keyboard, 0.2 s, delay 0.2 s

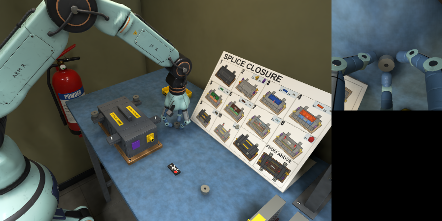R 30 558 658, -1 100 -1, -66 0 75, 36, tips 0 -26 146, 22 13 147, -22 13 146. Base. Camera 581, -1 60 80, 100 2 0

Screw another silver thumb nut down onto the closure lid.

> x8 thumb 0 4 0 index -4 -2 0 middle 4 -2 0
